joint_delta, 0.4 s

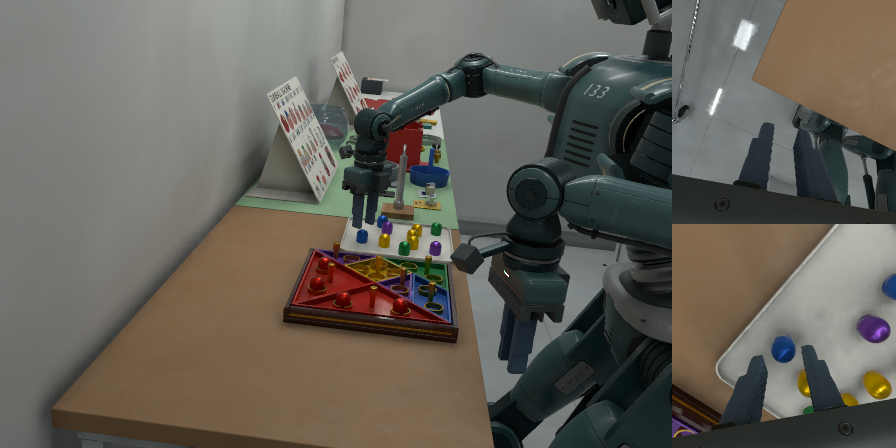R joints 93 52 -112 98 -91 71 -99, 467 -270 53, 0 0 -100, -57 -82 0, 33. L joints 105 108 -109 138 -96 90 -136, 244 395 121, 0 0 -100, 24 -97 0, 20. Torso joints 381. Base. Camera 401 1148 517, 8 -94 -32, -99 -11 8

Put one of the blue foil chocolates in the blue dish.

R489495498494493490501500 B500500500
